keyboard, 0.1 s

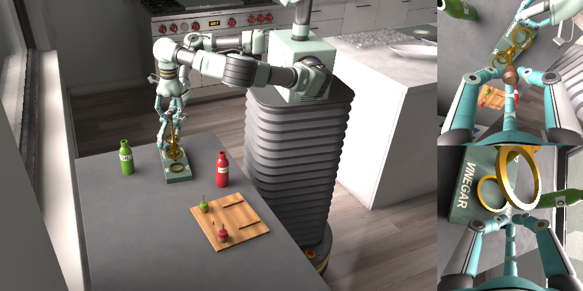R -229 839 1281, -29 63 -72, -92 -39 3, 9, tips 0 -12 146, 11 6 147, -11 7 147. L -168 650 1190, 0 100 0, 13 0 99, 20, tips 0 22 146, 15 -11 144, -11 -7 143. Base. Camera 880, 0 55 84, 100 0 0

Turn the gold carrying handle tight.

R> z4 L> a1 e13 x20 thumb 0 15 10 index 14 -12 14 middle -12 -7 11
